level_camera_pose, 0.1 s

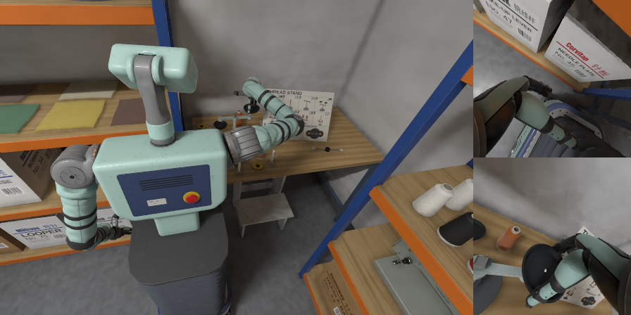R 120 667 1075, 0 100 3, 33 -3 94, 81, tips 13 -11 103, 18 86 105, 4 85 105. L -469 1152 567, 87 43 25, 50 -81 -32, 81, tips 13 10 103, 18 -89 104, 3 -89 105. Base. Camera 1657, 4 70 71, 100 -6 0
R530667519500600503533497594081t500500500i500500500m500500500 L383788392587543525550419468081t500500500i500500500m500500500 B500500500

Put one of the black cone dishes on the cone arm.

R529670519500600502532498595069t500513503i500492502m500497500
